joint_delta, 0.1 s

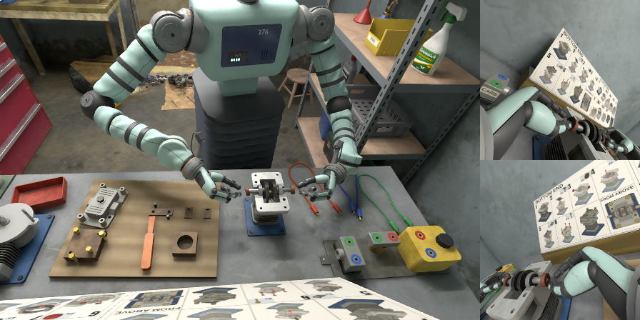R joints 19 57 -35 116 24 -18 117, 480 -147 128, 22 91 -34, 97 -24 0, 3, tips 13 27 104, 13 49 105, 6 36 63. L joints 28 25 -27 85 127 -37 15, 518 25 129, -15 -99 0, -99 15 0, 1, tips 13 -29 104, 13 -49 105, 5 -37 62. Torso joints 259. Base. Camera 871 -292 678, -65 24 -72, 29 96 6

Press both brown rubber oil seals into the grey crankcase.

R439412545434445666466497t500501499i500500499m499500500 L501494497499495504498501t499501500i500500500m500500500 B500500500
